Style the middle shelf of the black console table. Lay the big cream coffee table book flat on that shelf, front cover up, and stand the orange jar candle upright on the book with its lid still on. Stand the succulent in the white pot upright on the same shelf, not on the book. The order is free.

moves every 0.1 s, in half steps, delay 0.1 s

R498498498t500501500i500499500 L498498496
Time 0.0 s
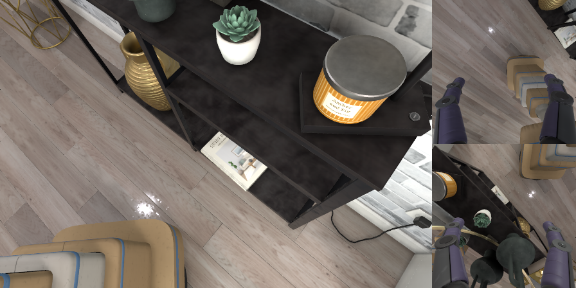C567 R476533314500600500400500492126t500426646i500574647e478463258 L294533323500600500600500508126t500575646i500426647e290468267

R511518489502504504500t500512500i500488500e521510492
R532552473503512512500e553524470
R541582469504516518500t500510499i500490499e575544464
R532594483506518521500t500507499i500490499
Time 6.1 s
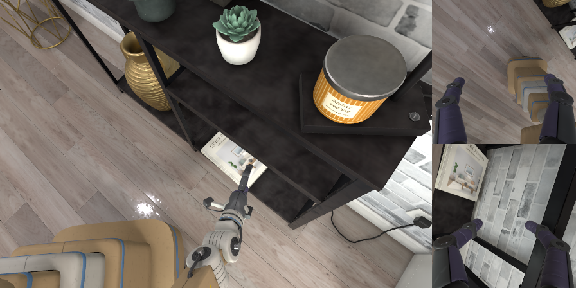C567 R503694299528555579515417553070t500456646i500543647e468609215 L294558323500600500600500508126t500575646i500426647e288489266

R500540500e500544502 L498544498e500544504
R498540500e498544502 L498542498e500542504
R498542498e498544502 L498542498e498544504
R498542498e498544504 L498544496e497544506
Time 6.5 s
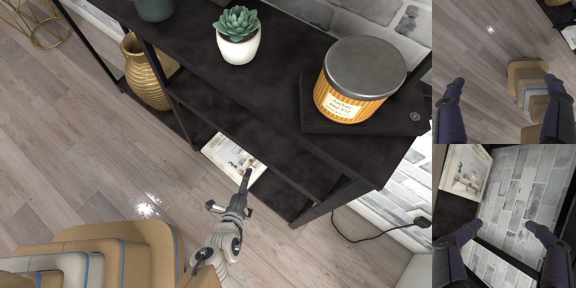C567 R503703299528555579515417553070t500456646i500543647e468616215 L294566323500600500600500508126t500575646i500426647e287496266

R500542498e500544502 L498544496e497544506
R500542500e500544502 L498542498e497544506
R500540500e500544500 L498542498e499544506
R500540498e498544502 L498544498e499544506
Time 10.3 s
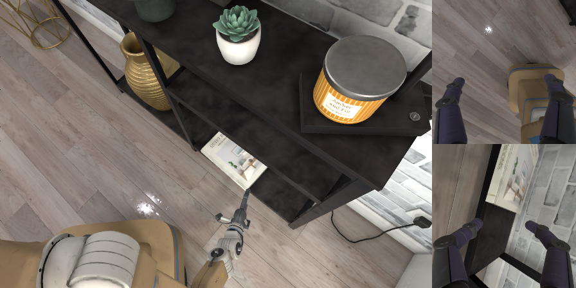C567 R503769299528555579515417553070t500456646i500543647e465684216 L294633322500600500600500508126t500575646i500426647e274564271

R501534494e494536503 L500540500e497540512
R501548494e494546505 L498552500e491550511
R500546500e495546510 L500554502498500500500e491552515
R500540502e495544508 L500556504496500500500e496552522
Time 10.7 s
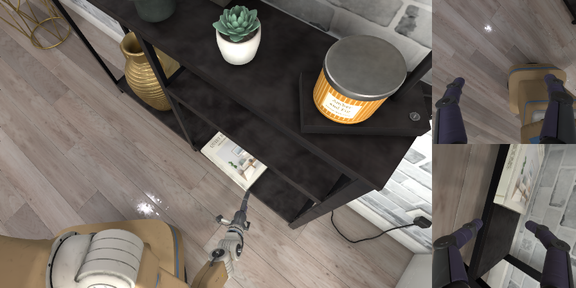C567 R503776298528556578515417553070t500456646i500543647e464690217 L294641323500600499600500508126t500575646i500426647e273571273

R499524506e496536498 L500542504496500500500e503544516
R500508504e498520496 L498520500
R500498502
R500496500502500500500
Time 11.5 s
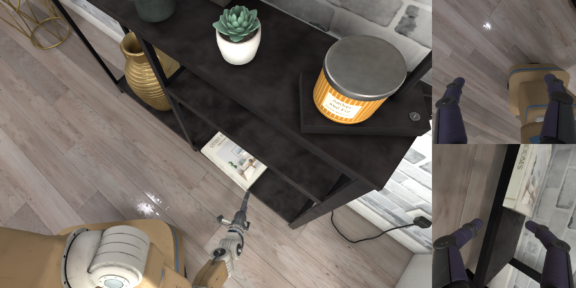C567 R503783299528555579515416553070t500456646i500543647e463697218 L294650324500600497600500508126t500575646i500426647e273579275

R514556521491526509500t500501500i500498500
R521556532493522507500t500511499i500484498
R523540534496512504500t500498500i500504500
R511522533
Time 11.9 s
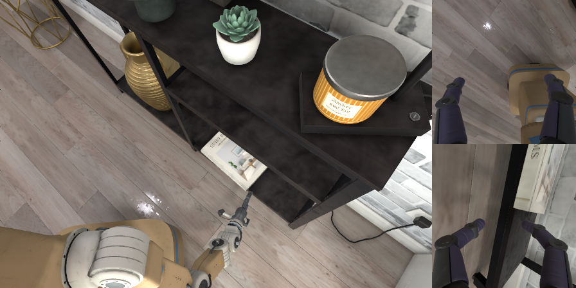C567 R505792303535559573526419553058t500461646i500536646e461702229 L294650324500600497600500508126t500575646i500426647e273579275

R494510528i500508501
R476502518498498500500
R467498507498494500500
R466498501500492500500
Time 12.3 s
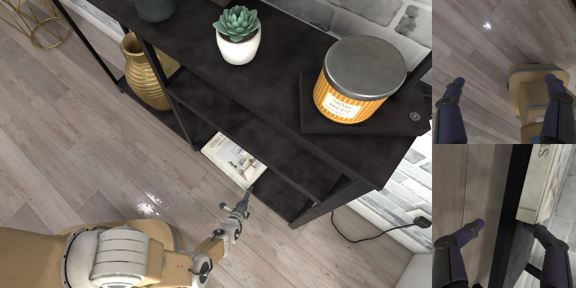C567 R505796309536560571527420554064t500459646i500540647e461703238 L294650324500600497600500508126t500575646i500426647e273579275

R461498505500492500500
R461498505500490500500 L500498498
R464496503500490500500
R478496500i500501500
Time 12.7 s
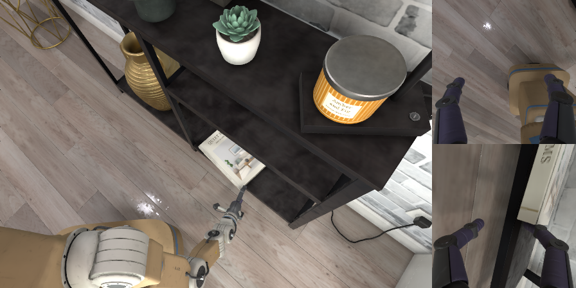C567 R497796309531561573524420556064t500459646i500540647e458704234 L294650324500600497600500508126t500575646i500426647e273579275

hold
hold
R500494500500500498500i500503500
R506478497504508496500t500498500i500504500
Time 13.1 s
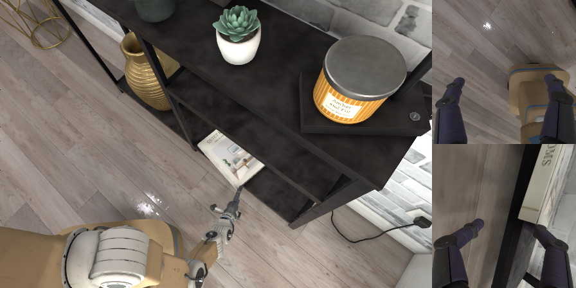C567 R495796309530561574523420556064t500459646i500539647e458704234 L294650324500600497600500508126t500575646i500426647e273579275

R515464493508518495500
R512466495513526493500
R508476505515530491500i500501500
R500482518515532489500i500499500
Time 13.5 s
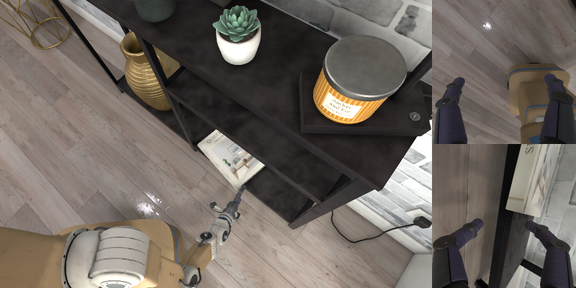C567 R498790309542555572528416547069t500457646i500543647e453704230 L294650324500600497600500508126t500575646i500426647e273579275

R496486526511532489500
R487490537509524493500
R482496545506514497500
R484498543502508498500
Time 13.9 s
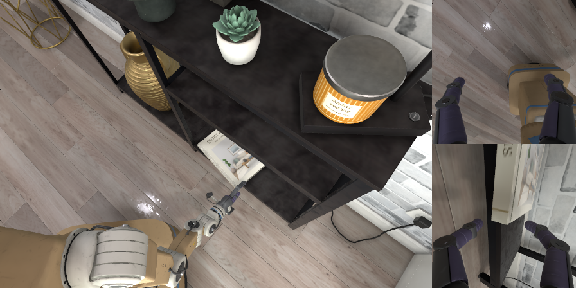C567 R496788315558546567531411535068t500457646i500542647e443706240 L294650324500600497600500508126t500575646i500426647e273579275

R487498537
R490498519
R495498508
hold
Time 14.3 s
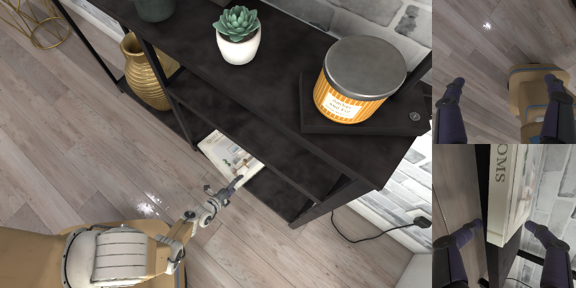C567 R494788321560546566531411534068t500457646i500542647e441707248 L294650324500600497600500508126t500575646i500426647e273579275

Rt500505500i500495500
hold
Rt500505500i500495500
Rt500505500i500495500
Rt500505500i500495500
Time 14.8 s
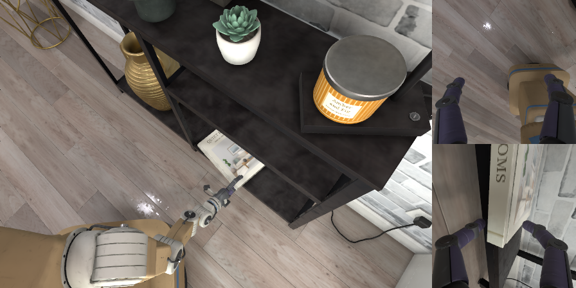C567 R494788321560546566531411534058t500462646i500537647e441707248 L294650324500600497600500508126t500575646i500426647e273579275

Rt500505500i500495500
Rt500505500i500495500
Rt500505500i500495500
Rt500504500i500495500
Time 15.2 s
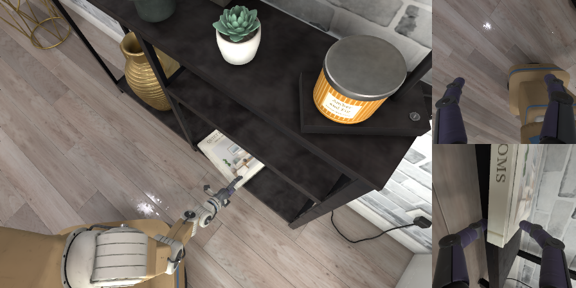C567 R494788321560546566531411534048t500468646i500532647e441707248 L294650324500600497600500508126t500575646i500426647e273579275

Rt500505500i500495500
Rt500505500i500495500
Rt500504500i500495500
Rt500504500i500495500
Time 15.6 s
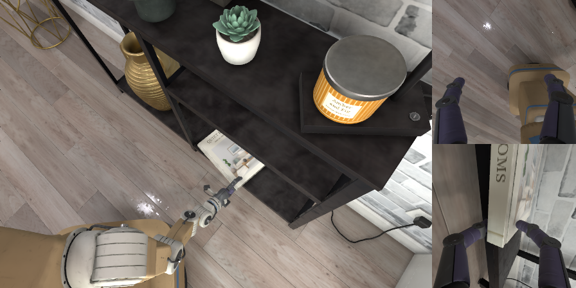C567 R494788321560546566531411534035t500475646i500526647e441707248 L294650324500600497600500508126t500575646i500426647e273579275

Rt500504500i500499500
Rt500501500i500498499
Rt500511496i500480493
Rt500523490i500463482
Rt500531484i500454473
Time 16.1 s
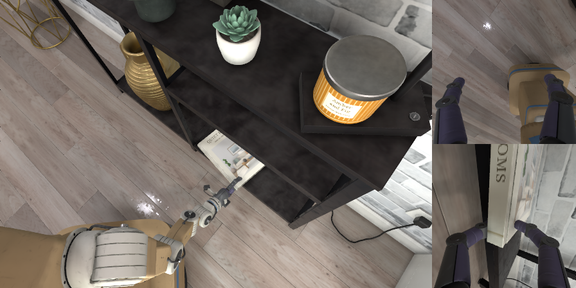C567 R494788321560545566531411533028t500479645i500523646e441707248 L294650324500600497600500508126t500575646i500426647e273579275

Rt500529485i500456474
Rt500529485i500455474
hold
hold
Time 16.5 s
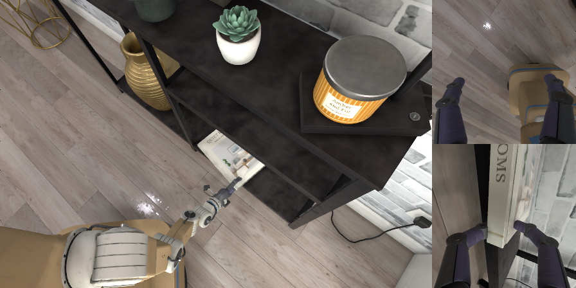C567 R494788321561544566530410532026t500480644i500522646e441707249 L294650324500600497600500508126t500575646i500426647e273579275

R507498487498496502500
R514498475498494502500
R526498458496490504500
R530498450496488504500
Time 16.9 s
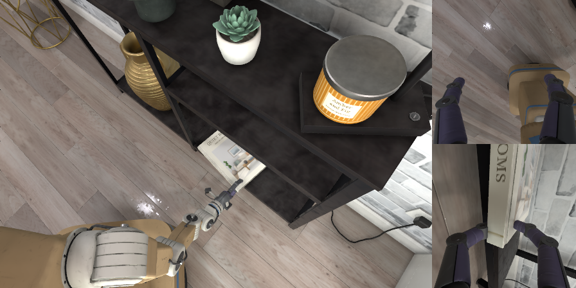C567 R496788318559543568529410533025t500480644i500522646e442707247 L294650324500600497600500508126t500575646i500426647e273579275

R535498443496488502500
R535498443496488502500
R535498439496488504500
R535498439496488504500
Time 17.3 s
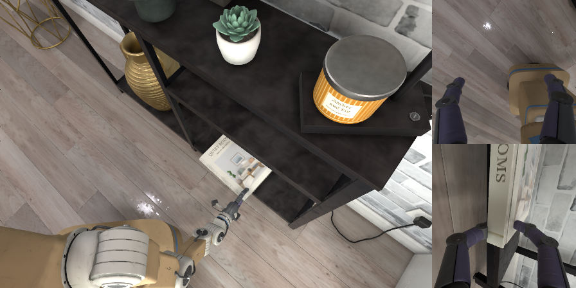C567 R503788306552544574525410536026t500480644i500522646e451705235 L294650324500600497600500508126t500575646i500426647e273579275

R535498439496490502500
R533498443496492502500
R529498446496492504500
R524498456496494504500 L498498498
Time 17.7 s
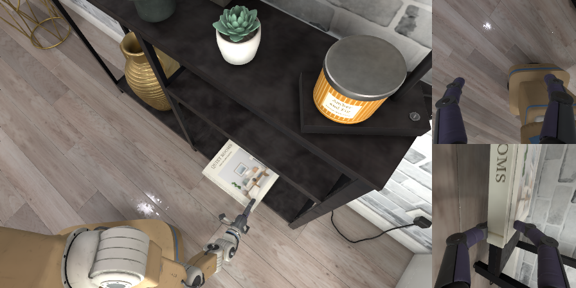C567 R510788295546543577522410537025t500480644i500522646e457703230 L294650324500600497600500508126t500575646i500426647e273579275

R516498471
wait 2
Rt500522490i500465483
Rt500508497i500487496
Rt500499500i500501500
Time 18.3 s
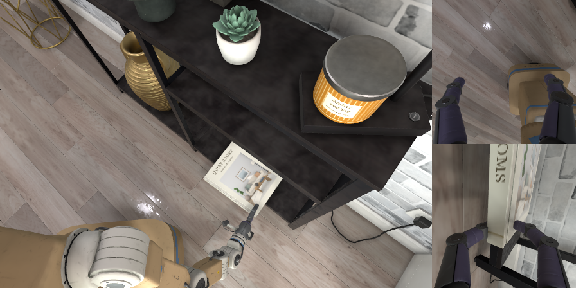C567 R512788292545544578522410538026t500480644i500522646e459702229 L294650324500600497600500508126t500575646i500426647e273579275

Rt500497500i500503500
Rt500496500i500505500
Rt500483500i500517500
Rt500471500i500524500
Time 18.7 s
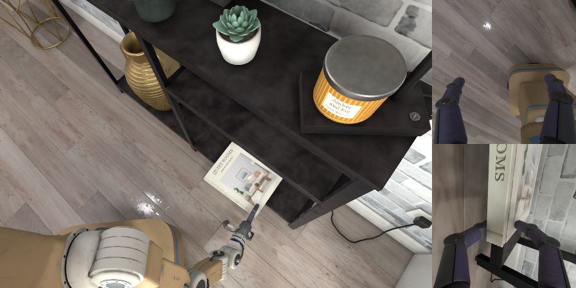C567 R512788291545545577523411539035t500474645i500526646e459702228 L294650324500600497600500508126t500575646i500426647e273579275

Rt500479501i500519501
Rt500491500
hold
R496498504
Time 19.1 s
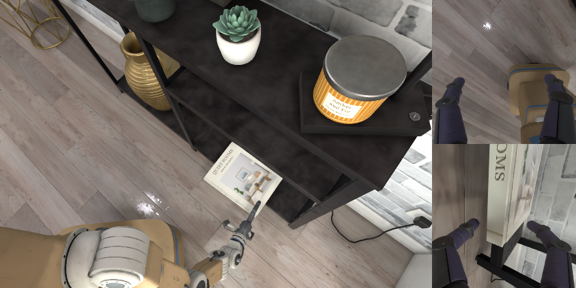C567 R512788291545546577523411539080t500451646i500547647e459702227 L294650324500600497600500508126t500575646i500426647e273579275

R474500520500502500500
R451504538498504502500t500500501
R440506549496506502500
R439504551498506502500
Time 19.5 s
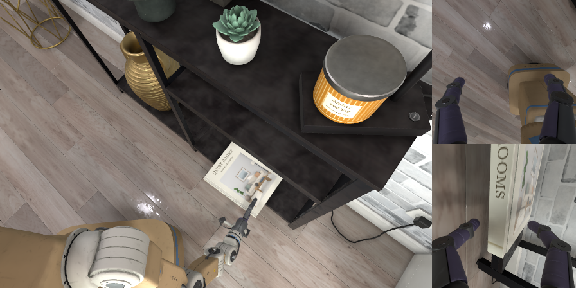C567 R507789295546546576524411540080t500451646i500548647e455703228 L294650324500600497600500508126t500575646i500426647e273579275

R439504553498506502500
R445504554
R459506557500504500500
R477506556502504498500
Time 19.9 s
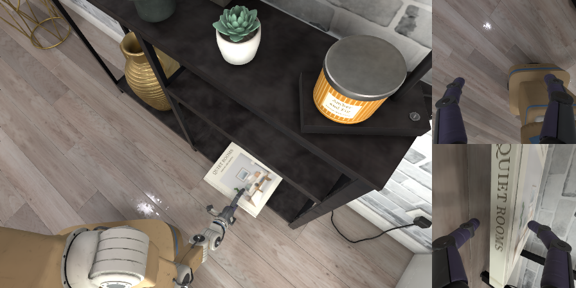C567 R494790306548548573527412540080t500451646i500548647e447705232 L294650324500600497600500508126t500575646i500426647e273579275

R498504548504504496500
R513500533504502496500
R514498519
hold
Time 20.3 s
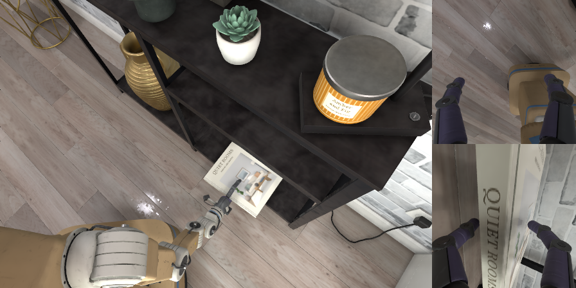C567 R493792316551545573525411537080t500451646i500548647e445706245 L294650324500600497600500508126t500575646i500426647e273579275

hold
Rt500505500i500496500
hold
hold
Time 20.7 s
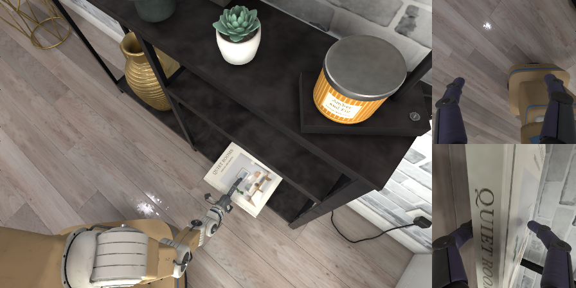C567 R493792317551545573525411537076t500454646i500546647e446706246 L294650324500600497600500508126t500575646i500426647e273579275

R500496500t500502500i500496500
Ri500496500
Rt500504500i500496500
Rt500504500i500495500
Rt500504500i500500499
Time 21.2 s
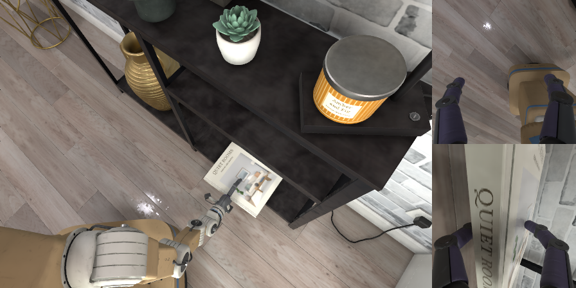C567 R493792317551545573526411537065t500459646i500541647e446706246 L294650324500600497600500508126t500575646i500426647e273579275

Rt500505500
Rt500505500
Rt500505500
Rt500505499
Rt500506499
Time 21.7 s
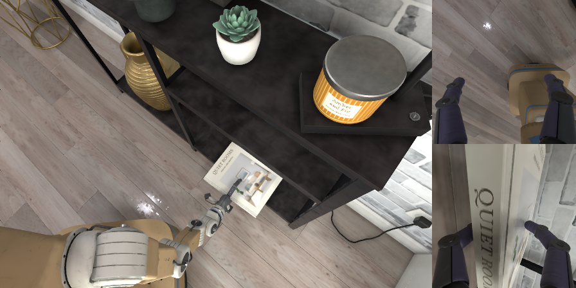C567 R493792317551545573526411537060t500465646i500542646e446706246 L294650324500600497600500508126t500575646i500426647e273579275

Rt500505500
Rt500504500
Rt500504500
Rt500505500
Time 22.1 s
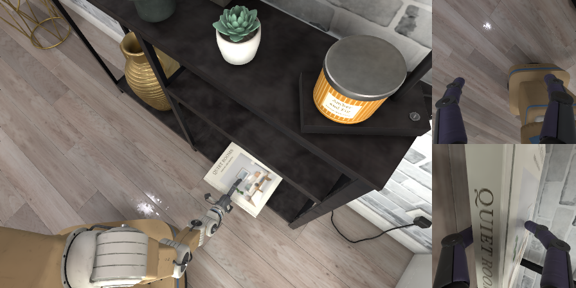C567 R493792317551545573526411537054t500471646i500542646e446706246 L294650324500600497600500508126t500575646i500426647e273579275

Rt500505500
Rt500504500
Rt500505500
Rt500504500
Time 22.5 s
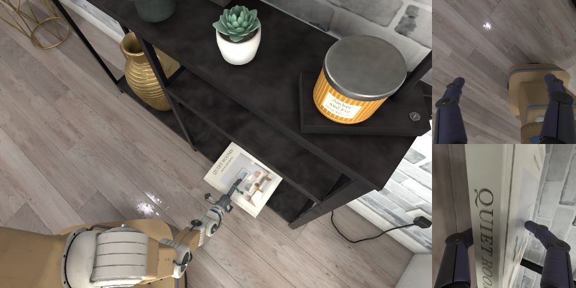C567 R493792317551545573526411537048t500477646i500542646e446706246 L294650324500600497600500508126t500575646i500426647e273579275

Rt500504500
Rt500504500
Rt500504500
Rt500504500
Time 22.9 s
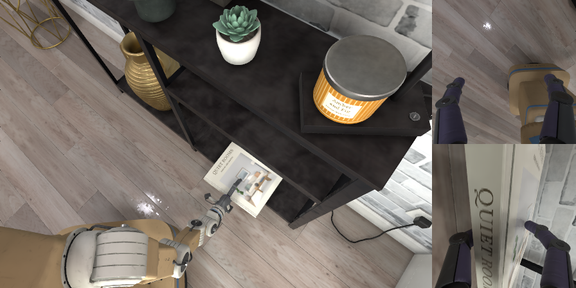C567 R493792317551545573526411537043t500482646i500542646e446706246 L294650324500600497600500508126t500575646i500426647e273579275

Rt500504500
Rt500504500
Rt500504500
Rt500504500
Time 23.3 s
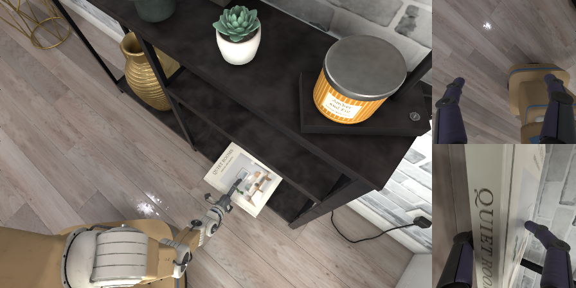C567 R493792317551545573526411537037t500488646i500542646e446706246 L294650324500600497600500508126t500575646i500426647e273579275

Rt500504500
Rt500510495i500481498
Rt500520488i500463491
Rt500526482i500450481
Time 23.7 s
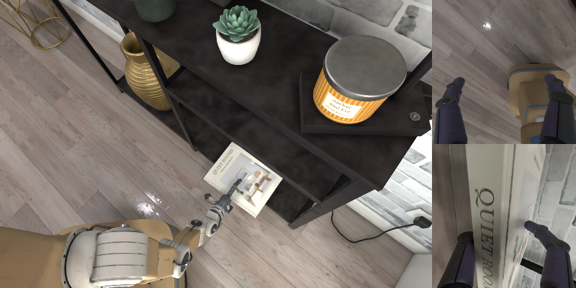C567 R493792317551545573525411537031t500493645i500540646e446706246 L294650324500600497600500508126t500575646i500426647e273579275

Rt500524484
Rt500526483i500452480
hold
hold
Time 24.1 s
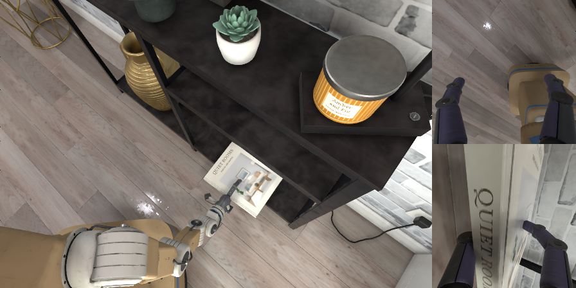C567 R494792317551544574525410536025t500495644i500537646e446706246 L294650324500600497600500508126t500575646i500426647e273579275

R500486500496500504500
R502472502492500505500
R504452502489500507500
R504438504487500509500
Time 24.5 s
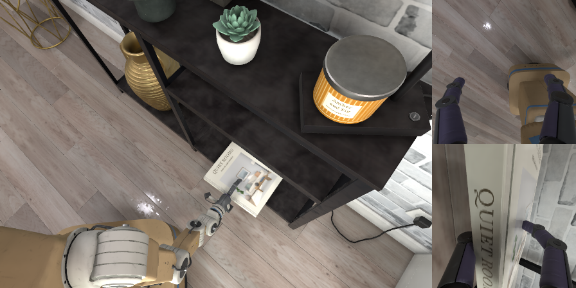C567 R494789317550547572527412539025t500494644i500535646e445706242 L294650324500600497600500508126t500575646i500426647e273579275

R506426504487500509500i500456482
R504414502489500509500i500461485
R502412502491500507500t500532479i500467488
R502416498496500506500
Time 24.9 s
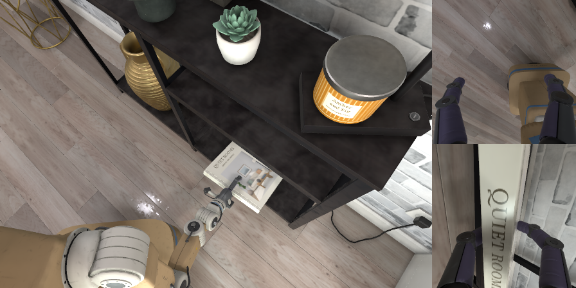C567 R494775317547557567532418547020t500490646i500527644e446704227 L294650324500600497600500508126t500575646i500426647e273579275

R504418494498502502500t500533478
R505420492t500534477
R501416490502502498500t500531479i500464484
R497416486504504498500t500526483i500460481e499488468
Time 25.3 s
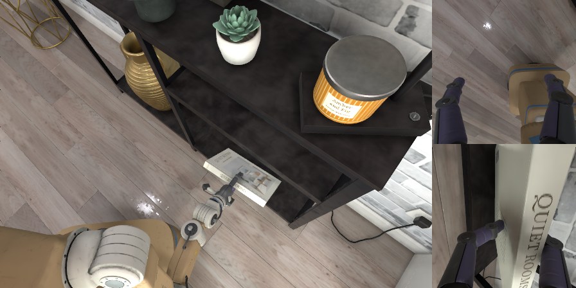C567 R495761316546561564535421550020t500494644i500531647e446701219 L294650324500600497600500508126t500575646i500426647e273579275

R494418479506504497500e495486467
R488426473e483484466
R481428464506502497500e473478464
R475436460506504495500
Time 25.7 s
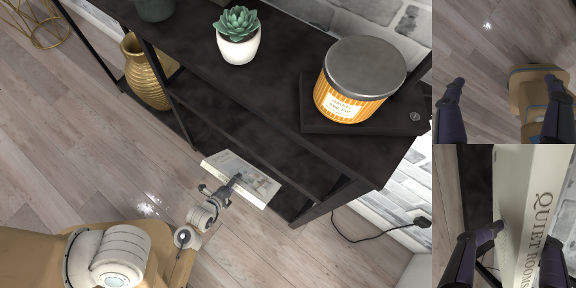C567 R492745309548561563537421549020t500494644i500531647e444697209 L294649324500600497600500508126t500575646i500426647e273579275

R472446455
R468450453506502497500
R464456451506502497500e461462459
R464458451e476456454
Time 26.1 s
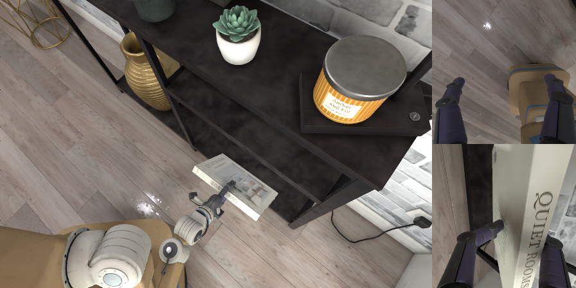C567 R486736299550560563537420547020t500494644i500530647e436690200 L294650324500600497600500508126t500575646i500426647e273579275

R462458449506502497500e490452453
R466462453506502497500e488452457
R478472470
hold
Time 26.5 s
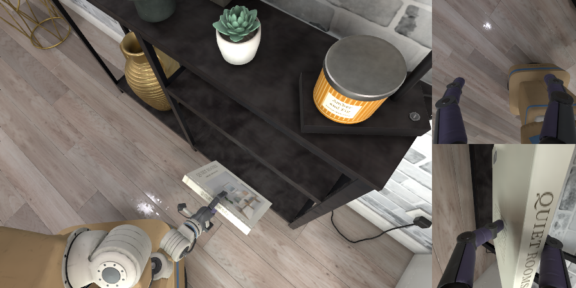C567 R480731290551559563537419546020t500493644i500530647e434681191 L294649324500600497600500508126t500575646i500426647e273579275

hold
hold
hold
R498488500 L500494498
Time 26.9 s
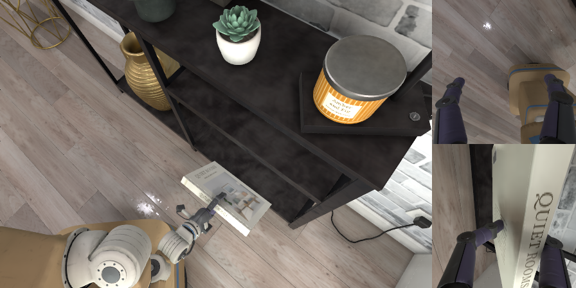C567 R480730290551559563537419546020t500493644i500530647e434681191 L294650324500600497600500508126t500575646i500426647e273579275

R498480500t500526484e492490499 L500486498e504490500
R498472500504500496500e492484499 L498476496e504480498
R498464498e500478498 L498470496e504474498
R498460498e508474497 L498466498e508470501
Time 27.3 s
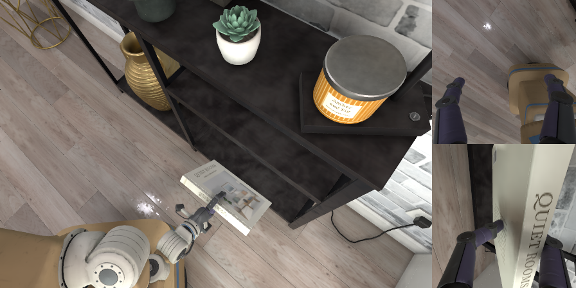C567 R480728290551559563537419546020t500493644i500530647e433679191 L294646323500600497600500508126t500575646i500426647e273577275

R500452500504500498500e514468497 L500458498502500500500e510462499
R500448500e508466497 L500452498e510458497
R500438498504500496500e500464496 L498444498e514454497
R498434498e492464497 L498442498e518454498
